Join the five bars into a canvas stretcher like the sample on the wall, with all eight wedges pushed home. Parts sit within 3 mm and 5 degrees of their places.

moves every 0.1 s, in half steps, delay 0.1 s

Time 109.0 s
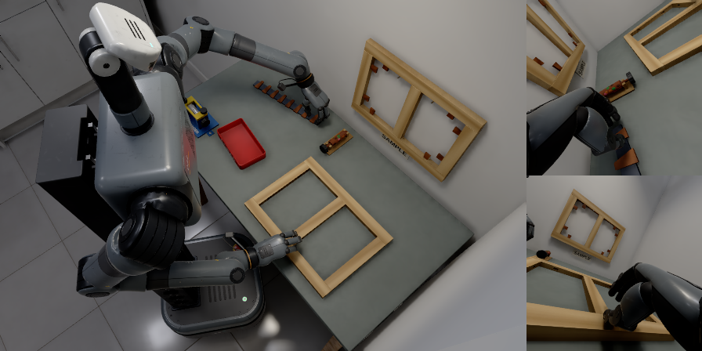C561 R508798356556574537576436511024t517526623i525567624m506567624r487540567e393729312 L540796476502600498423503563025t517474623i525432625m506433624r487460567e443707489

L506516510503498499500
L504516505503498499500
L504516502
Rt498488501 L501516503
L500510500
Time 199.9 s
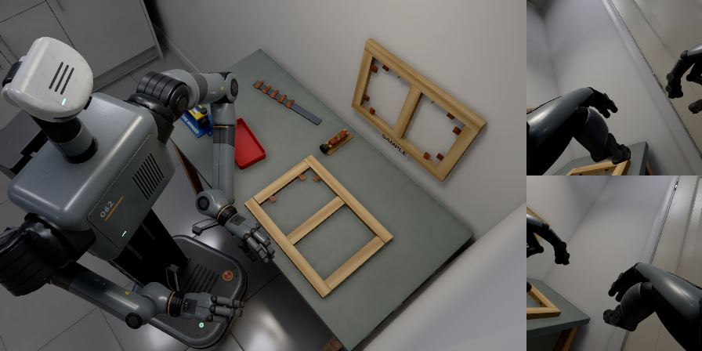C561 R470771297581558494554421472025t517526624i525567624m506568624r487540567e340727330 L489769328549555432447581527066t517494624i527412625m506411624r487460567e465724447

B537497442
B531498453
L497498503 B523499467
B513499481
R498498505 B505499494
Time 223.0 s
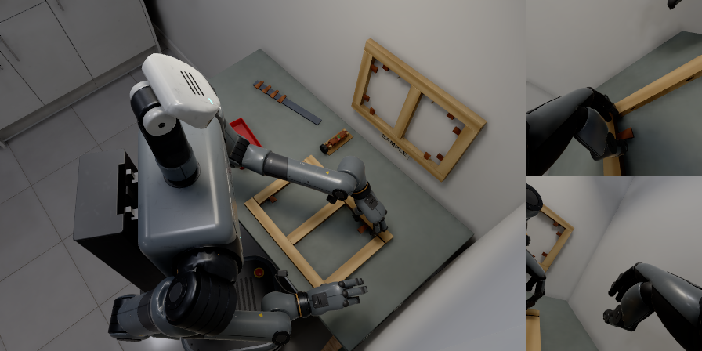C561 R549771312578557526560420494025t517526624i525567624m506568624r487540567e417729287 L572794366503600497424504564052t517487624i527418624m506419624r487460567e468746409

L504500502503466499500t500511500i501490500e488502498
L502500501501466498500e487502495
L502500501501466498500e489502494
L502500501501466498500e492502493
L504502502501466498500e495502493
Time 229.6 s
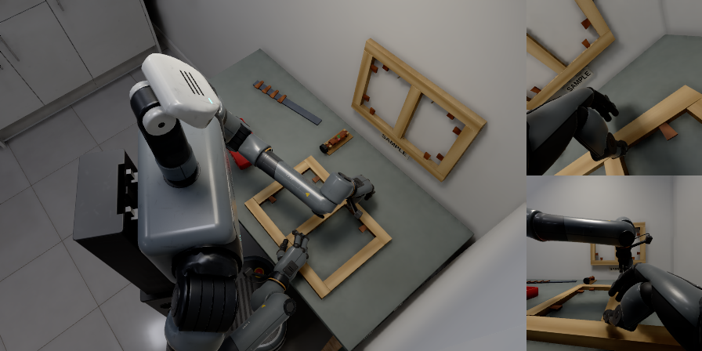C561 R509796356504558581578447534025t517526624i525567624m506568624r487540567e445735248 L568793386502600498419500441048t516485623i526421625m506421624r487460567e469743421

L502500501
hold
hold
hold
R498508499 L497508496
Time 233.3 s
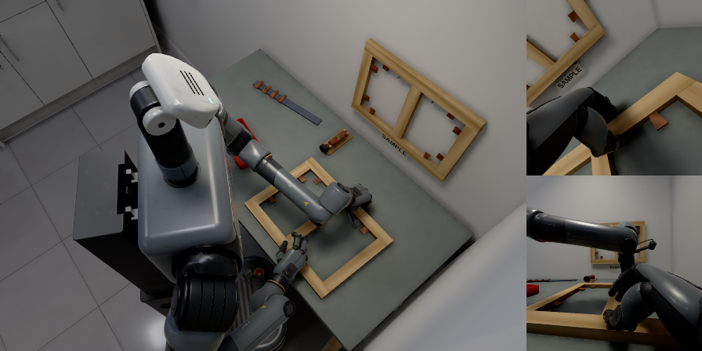C561 R508798355503558582578447534024t517526623i525567624m506568624r487540567e444735250 L567801382502600499418501442029t516475623i526429625m506429625r486458557e469744417

hold
hold
Lt503476492
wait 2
L496500495
L494500494499502502500
hold
Rt495492501
hold
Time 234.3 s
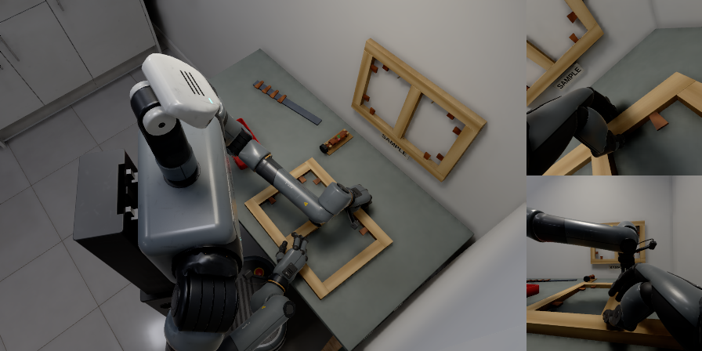C561 R508798355503558582578448534025t517526624i525567624m506568624r487540567e444735250 L567801382501600499418500443029t516474623i526429625m506429625r486458557e469744417

hold
hold
Rt495493501
L497500496
L497500494
hold
hold
Rt494493500 L496500495
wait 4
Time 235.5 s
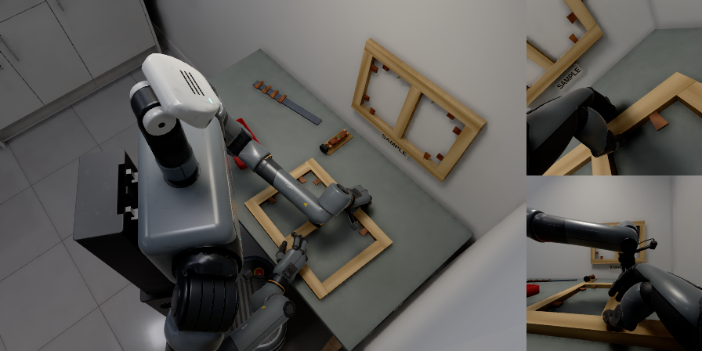C561 R508798355503558582578448534025t517525624i525567624m506568624r487540567e444735249 L567801381502600499418501443029t516474623i526429625m506429625r486458557e469744417

hold
Rt494494500 Lt501487497i499508499m500508498
Lt500499500i500501500m500501500
Lt500501500i500499500m500499500
Lt500502500i500499500m500499500
Rt494495500 Lt500502500i500499500m500499500
hold
Rt494495501 Lt500506500i500497499m500497499r500501502
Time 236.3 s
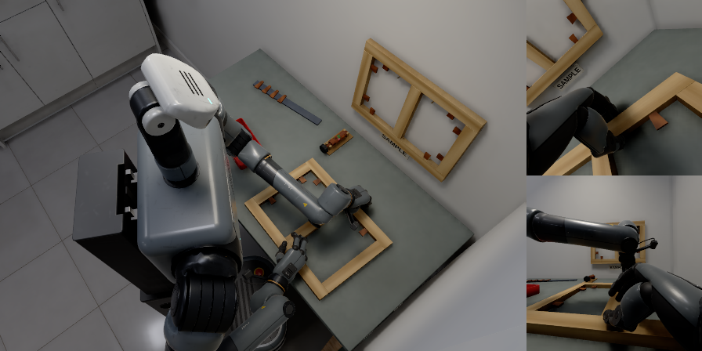C561 R508798355503558582578448534025t517525623i525567624m506568624r487540567e444735250 L566801381501600499418500443035t516476623i526425625m506425625r486458557e469744417

Lr500501505
L500502500i500498499m500498499r500502506
Lr500501506
Lt501503500i500497500m500498500r500501505
Li500498500m500499500
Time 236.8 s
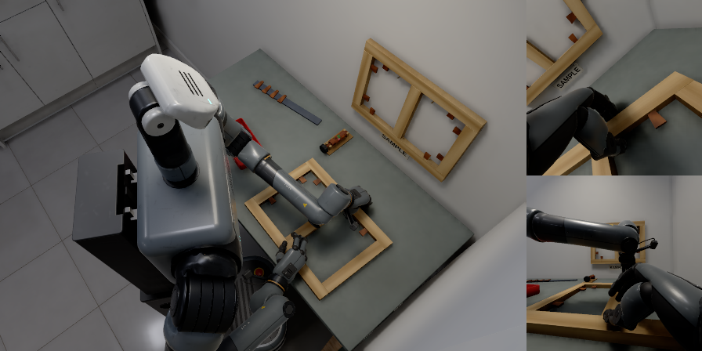C561 R508798355503558582578448534024t517526624i525567624m506568624r487540567e444735250 L566801380501600498418500443043t516482623i526422624m506422624r487460563e469744417

L502490501i500500501r500500502
L502472501e501496510
L502460501i500501500e502496513
L503454499e502496508
Rt495494500 L502464501
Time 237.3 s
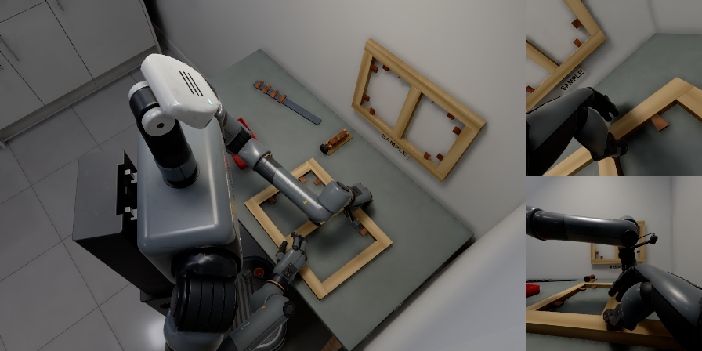C561 R508798355503558582578448534024t517526624i525567624m506568624r487540567e444735250 L566796380501600498418500443047t517484623i526421625m506421624r487460566e469743419

L502484501500500500500
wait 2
Rt495494500
hold
L502502501
L504504502
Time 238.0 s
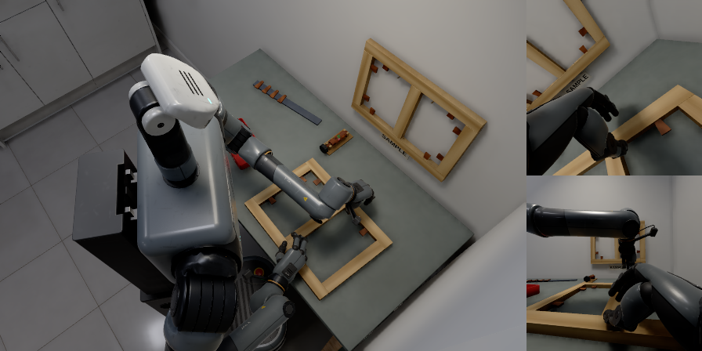C561 R508798355503558582578448534025t517526623i525567624m506568624r487540567e444735250 L566791380501600498418500443047t517484623i526421624m506421624r487460566e469743419

hold
hold
hold
L501500498e494506490
Rt495495500 Le481514472
L501500498e475518457
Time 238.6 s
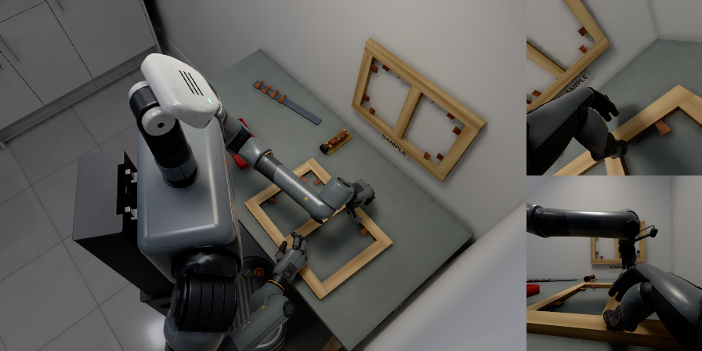C561 R508798355503558582578448534025t517526623i525567624m506568624r487540567e444735250 L566791381501600498418500443047t517484623i526421624m506421624r487460566e469743418

Le475516457
Rt495495501
hold
hold
hold
L491460520500506500500t500498500i500502500m500502500
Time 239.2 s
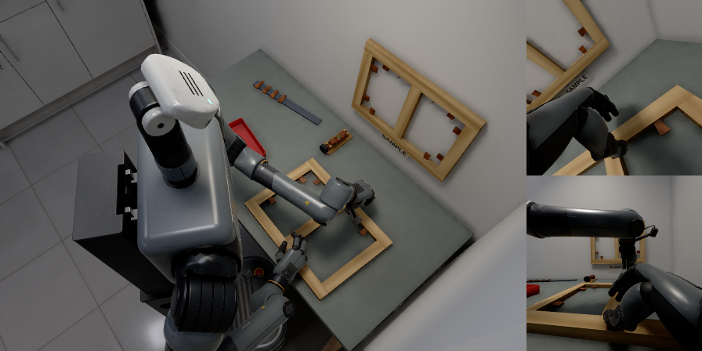C561 R508798355503558582578447534025t517526623i525567624m506568624r487540567e444735250 L566791380502600498418500443047t517484623i526421624m506421624r487460566e465746411

Rt496496500 L483418541499514502500t500493500i499507500m500508500
L478406549499516502500t500496500i500505500m500505500
L477412551500516500500t500491499i500504499m500504499r500500499
L476426557500518500500t500500501i500501500m500502500r500500501
Rt495495501 L473440567499520502500t500498500i500504500m500504500
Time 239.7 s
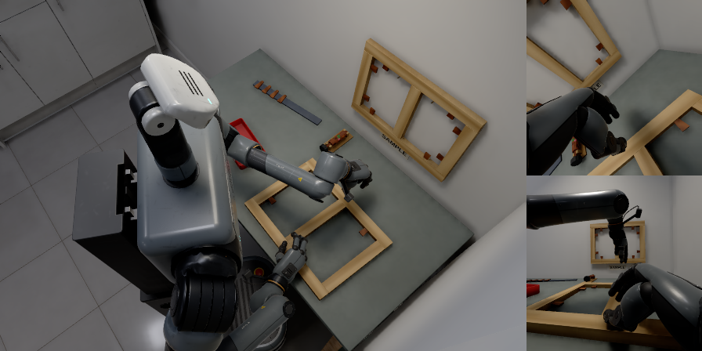C561 R508798355503558582578448534024t517526623i525567624m506568624r487540567e444735250 L561772391502600498412501452035t517479623i526427624m506427624r487460566e459745419

L466460579499522502500t500498501i500503501r500500501
L460478587499526502500t500496500i500504500m500504500
L457490593499528502500t500491498i500503499m500504499r500500499e425452564
L457498597500528500500t502479494i499510497m500510497r500500497
L456502599498530499500t500498500i500501500m500501500r500500499
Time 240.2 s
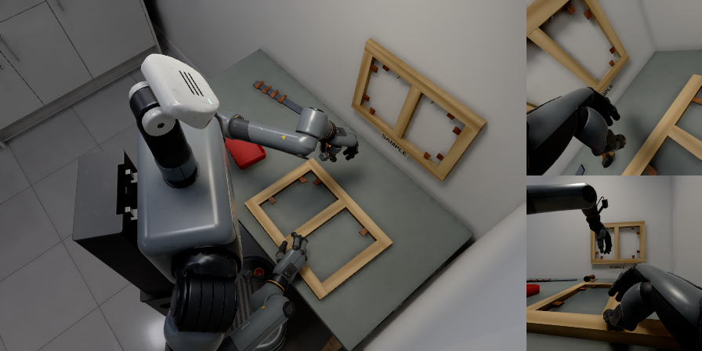C561 R508798355503558582578448534024t517527624i525567624m506568624r487540567e444735250 L551762413501600498403501474025t517473623i525432624m506433624r487460567e443736435

L456502599497530501500t500495499i500503500m500502500r500500498
L456500599499530502500t499511503i500496502m500495502r500500502
L456500599500530500500i500497501
L454502598500530500500
L454502598499530502500
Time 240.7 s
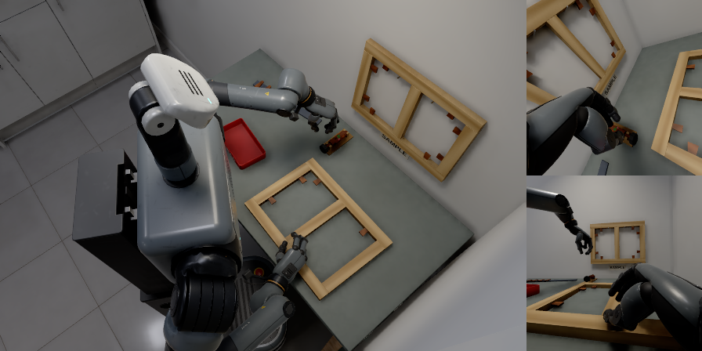C561 R508798355503558582578447534024t517527624i525567624m506568624r487540567e444735250 L539762441502600498400502503020t517471623i525434625m506434624r487460566e424717447

L457500597497530501500
L456500599497530501500t500501500e490462515
Rt496494500 L456498599498530499500
L456500594498530499500
L459508594500530500500
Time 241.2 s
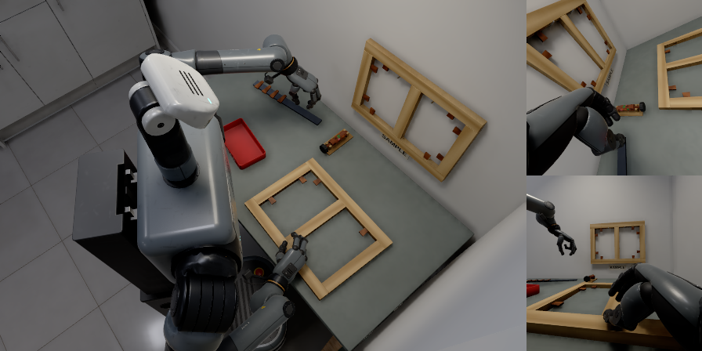C561 R508798355503558582578448534024t517527624i525567624m506568624r487540567e444735250 L526762469502600498405502530025t517474623i525433625m506433624r487460567e418704453

L462520586500528500500
L465538577500526500500
L468558567500522500500
Rt496495501 L472576560500518500500
L476586553500516500500
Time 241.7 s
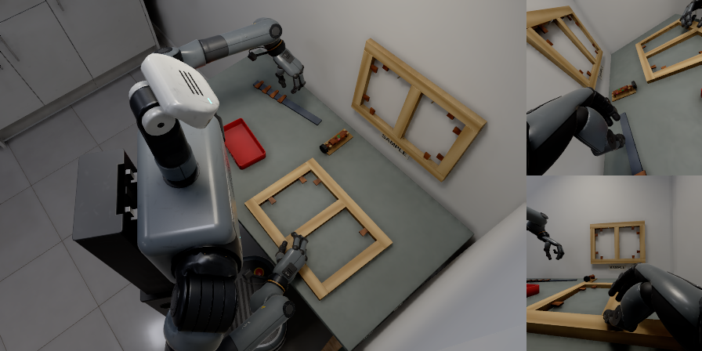C561 R508798355503558582578447534024t517526623i525567624m506568624r487540567e444735250 L515770492502600498415503553025t517474623i525433625m506433624r487460567e427706455

L478590549502514501500
L481586544502512501500
L487564527
L494540511502502501500
L497520501
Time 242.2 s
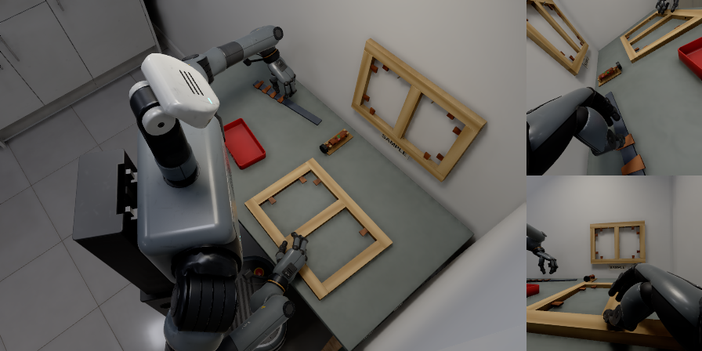C561 R508798355503558582578448534024t517526623i525567624m506568624r487540567e444735250 L510793503502600498422503563025t517474623i525433625m506433624r487460567e444714456

hold
hold
hold
Rt496494501
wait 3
L499510506503498499500
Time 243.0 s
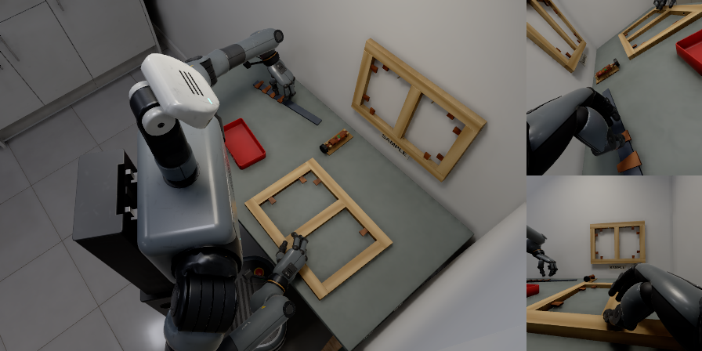C561 R508798355503558582578447534024t517527624i525567624m506568624r487540567e444735250 L510795503502600498422502563025t517474623i525433625m506433624r487460567e446715456

Rt496493500 L497522510504496500500
L498524508503496499500
L502522505
L501522503
L500518500503500499500
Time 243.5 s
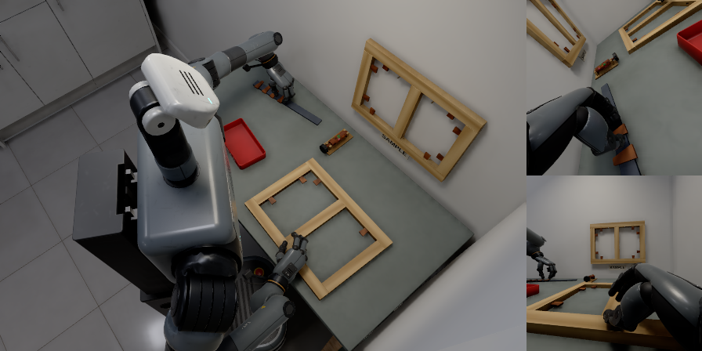C561 R508798355503558582578447534024t517526623i525567624m506568624r487540567e444735250 L509800505502600500421502561025t517474623i525433625m506433624r487460567e448716455

L500510500
hold
hold
Rt495494501
L502500501t500498500i500503500m500502500
Lt500496500i500505500m500505500
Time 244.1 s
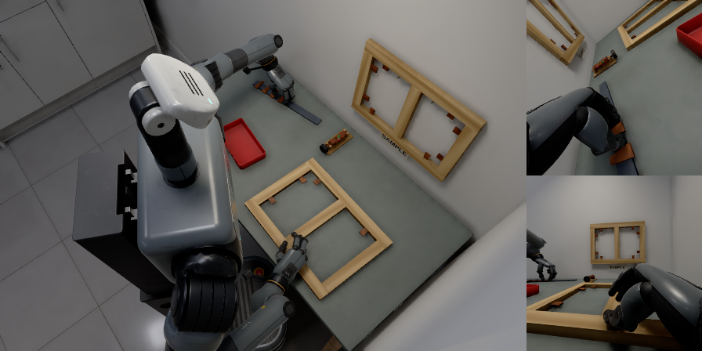C561 R508798355503558582578447534024t517526623i525567624m506568624r487540567e444735250 L509802505503600501421501561025t517474623i525433625m506433624r487460567e449717455

hold
Lt500496500i500505500m500505500
Lt500496500i500505500m500505500
Lt500496500i500505500m500505500
L500500500t500501500i499506500m500505500
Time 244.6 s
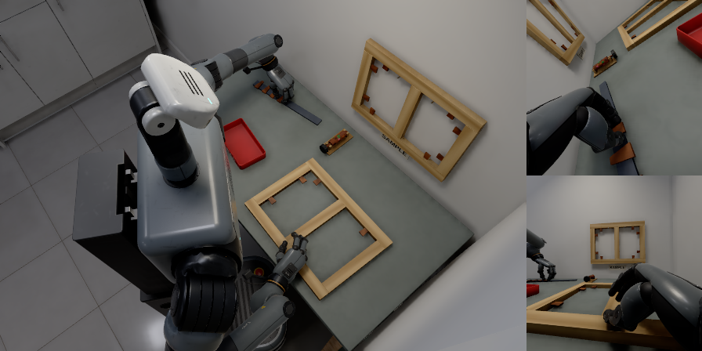C561 R508798355503558582578447534024t517526623i525567624m506568624r487540567e444735250 L509802505503600501421501561013t517469624i525440625m506440625r487460567e449717455

L500500500t500498499i500502499m500501499
Lt501493498i500502499m500501499r500500498
Lt501491498r500500497
Li500502499m500502499r500500497
Li500503499r500500497
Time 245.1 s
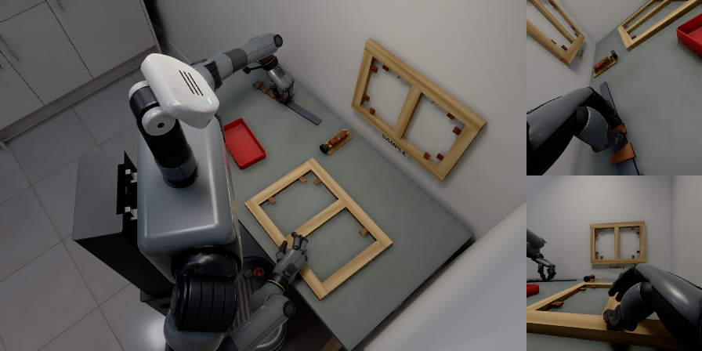C561 R508798355503558582578447534024t517526623i525567624m506568624r487540567e444735250 L509802505503600502421501561007t517465623i524442625m506442624r487460565e449717455

Rt496494501 Lr500500497
Lm500501500
Lt500498500i500502500m500501500r500499498
Lt500497499m500502499r500499498
R502504501 Lt500496499i500502499r500499497
R502492501 Lt500495498i500502499m500502499
R502478501 L500502500r500499498
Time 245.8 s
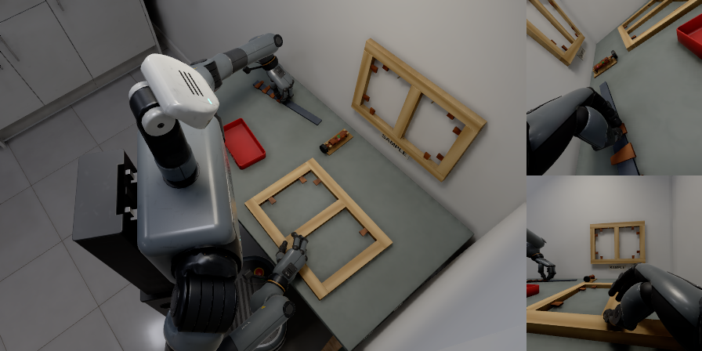C561 R508798355503558582578447534024t517526624i525567624m506568624r487540567e444735250 L509802505503600502421501561001t517462622i524445624m506444623r487459560e449717455

R500464500 Lr500499498
R500458500t502502499 L500500500
R500474500t503504499 L500498500
Rt503504499 L500494500
L500480500
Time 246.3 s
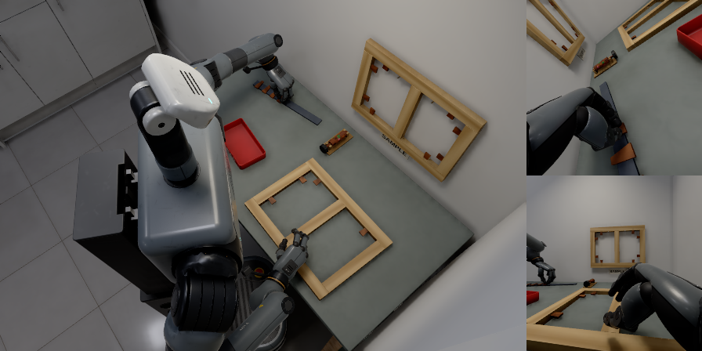C561 R508791355504558581578447534027t515523624i525567624m506568624r487540567e445732245 L509802505503600501421501561001t517462622i524446623m506444623r486457557e449717455

L500464500
R498500499t501501500 L501450498
L501446498e467476510
L501466498
hold
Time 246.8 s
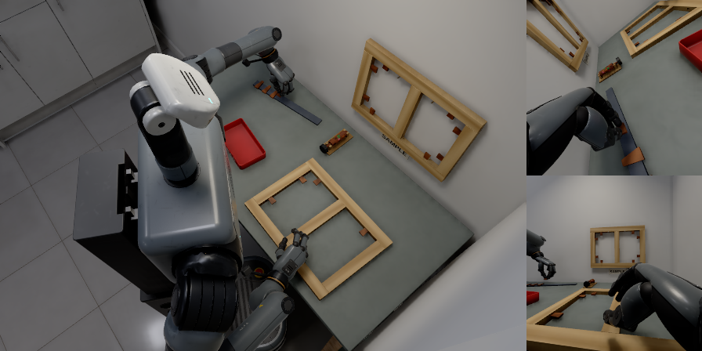C561 R508791355504558581578447534025t517526623i525567624m506568624r487540567e445732245 L509791505503600502421501561001t517462622i524445623m506444623r486457557e441713456

hold
hold
B499500499
B495500489
B487500472
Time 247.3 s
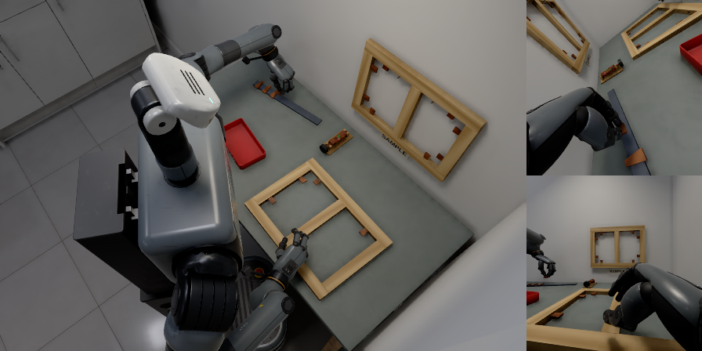C561 R508791355504558581578447534025t517526623i525567624m506568624r487540567e445732245 L509790505503600501421501561001t517462622i524445623m506444623r486457557e441712456

B478501454
L499496497500500500500 B472502442
B470502439
B473501446
R502500501 B479501458
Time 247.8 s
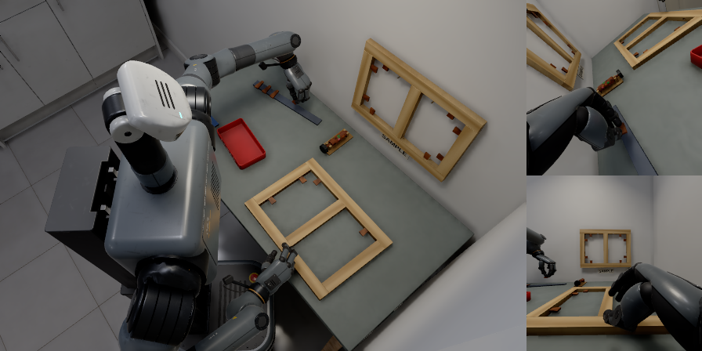C561 R498791343517558580583447520025t517526623i525567624m506568624r487540567e417732245 L525790491503600501432501573001t517462622i524445623m506444623r486457557e449712454

L501504502 B488501475
hold
L501502502
hold
hold
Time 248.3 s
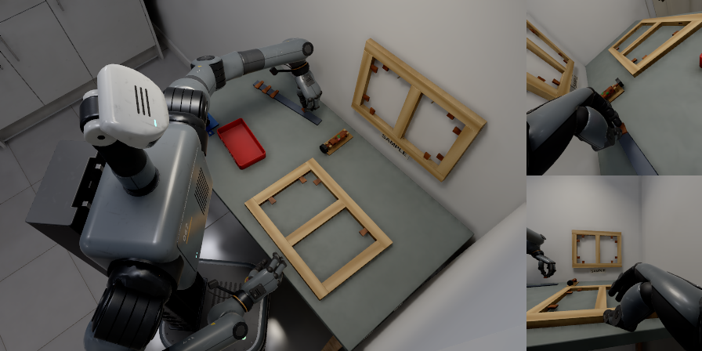C561 R493791338524558578584447513025t517526623i525567624m506568624r487540567e403732248 L532790483503600501439501579001t517462622i524445623m506444623r486457557e453712453

R498500501
hold
hold
hold
R504476476491510496500 L501502453500514500500
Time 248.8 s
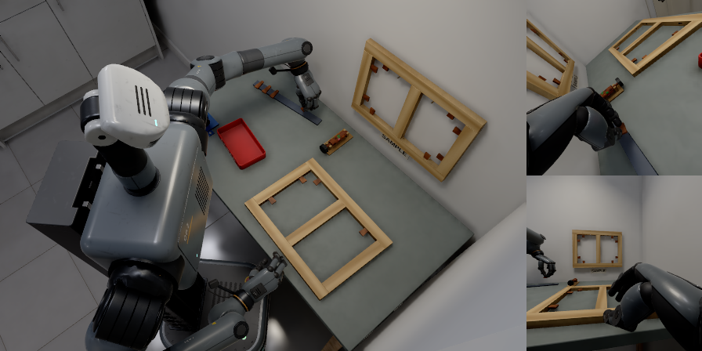C561 R493791338524558578584447513025t517526623i525567624m506568624r487540567e404732248 L531790483503600501438501579001t517462622i524445623m506444623r486457557e453712453

R504456451484518490500 L503504406500528500500
R495460437482522487500 L501504389500534500500
R492474432481524485500 L502504389498534500500
R499480436481526485500 L504506390498534500500
R510480443483526484500e442474568 L505506394498534500500e501506496
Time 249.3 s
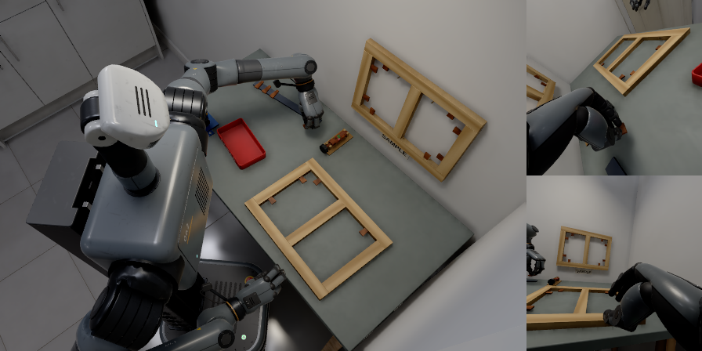C561 R493783325541565564581441508025t517526623i525567624m506568624r487540567e389724251 L532790460503600500459501591001t517462622i524445623m506444623r486457557e447715452

R526478453483524484500e463488569 L505506394498534501500e507506498
R542476461486524482500e478504573 L504504392500534500500
R557474469486526482500 L504504392500532500500
R565472477486524480500 L503504394498532500500
R568472482488524481500 L505506394498534500500
